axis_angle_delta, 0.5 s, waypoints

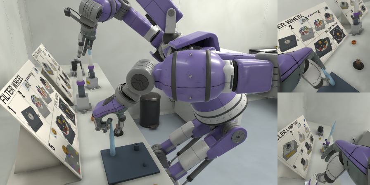R 516 -55 266, 32 -1 -95, -3 -100 0, 44, tips 15 17 125, 24 76 125, 6 76 125, -10 40 66. L 372 341 102, -5 -19 -98, -97 26 0, 13, tips 16 -27 124, 16 -66 125, 6 -43 73, -10 -41 66. Base. Camera 335 871 423, -8 -93 -36, -100 9 0

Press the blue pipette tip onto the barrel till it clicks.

right position: -7.2 -14.6 1.4; rotation: 0.00 0.00 1.00 32.1; gripper: 4.4; thumb: 0.0 0.0 0.0; index: 0.0 0.0 0.0; middle: 0.0 0.0 0.0; ring: 0.0 0.0 0.0
left position: 0.0 -0.1 -0.3; rotation: 0.91 -0.39 0.15 0.1; gripper: 1.4; thumb: -0.1 0.0 0.0; index: -0.1 -0.1 0.0; middle: 0.0 0.0 0.2; ring: 0.0 0.0 0.1
base: 0.0 0.0 0.0
